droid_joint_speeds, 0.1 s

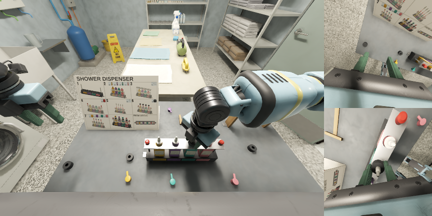R joints 123 35 -103 128 90 -80 146, 366 -120 933, 1 -1 -100, -81 -59 0, 33. L joints 127 76 -84 124 -77 102 -122, 381 357 1055, 1 -1 -100, 15 -99 1, 52. Torso joints 427. Base. Head 0 48. Camera 182 0 1334, 67 0 -74, 0 -100 0

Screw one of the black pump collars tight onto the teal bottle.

[0.07, -0.01, -0.08, 0.00, 0.04, 0.06, 0.48, 0.75, 0.01, 0.00, 0.01, 0.00, 0.01, 0.01, 0.00, 0.53, -0.003, 0.000, 0.000, 0.00, 0.00, 0.00]
